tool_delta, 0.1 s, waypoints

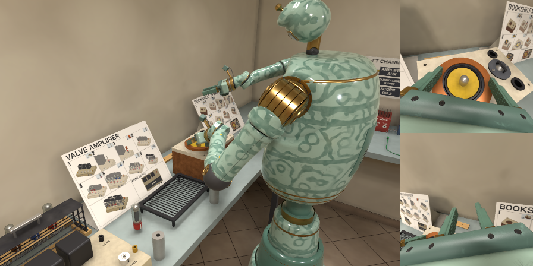R 30 389 1434, -94 32 12, 13 -1 99, 41. L 1 569 1227, -38 53 76, 89 0 45, 106. Base. Camera 735, 0 40 92, 100 0 0

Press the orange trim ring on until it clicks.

R445534485466470522500 L485498509500496500500 B500501500
